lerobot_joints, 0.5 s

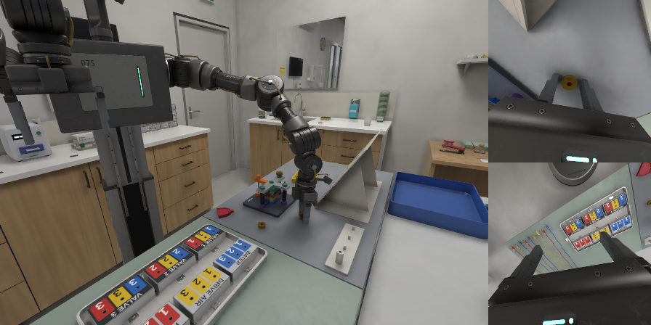R joints 139 12 -134 117 -43 31 -172, 460 -140 387, 0 0 -100, 0 100 0, 110. L joints 77 36 -124 55 -49 13 -7, 572 456 8, 0 0 -100, 83 -56 0, 42. Torso joints 883. Camera 1003 -117 465, -76 55 -33, 60 80 -3
{"right_j1.pos": 139.3, "right_j2.pos": 12.3, "right_j3.pos": -133.7, "right_j4.pos": 116.6, "right_j5.pos": -42.7, "right_j6.pos": 30.9, "right_j7.pos": -171.6, "right_grip.pos": 100, "left_j1.pos": 77.0, "left_j2.pos": 36.0, "left_j3.pos": -123.8, "left_j4.pos": 54.8, "left_j5.pos": -49.2, "left_j6.pos": 13.3, "left_j7.pos": -7.3, "left_grip.pos": 38, "t1.pos": 882.7}

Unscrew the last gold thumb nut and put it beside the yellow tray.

{"right_j1.pos": 139.4, "right_j2.pos": 12.3, "right_j3.pos": -133.7, "right_j4.pos": 116.7, "right_j5.pos": -42.7, "right_j6.pos": 30.9, "right_j7.pos": -171.6, "right_grip.pos": 100, "left_j1.pos": 79.2, "left_j2.pos": 37.5, "left_j3.pos": -123.3, "left_j4.pos": 57.9, "left_j5.pos": -50.9, "left_j6.pos": 12.3, "left_j7.pos": -6.8, "left_grip.pos": 38, "t1.pos": 882.8}
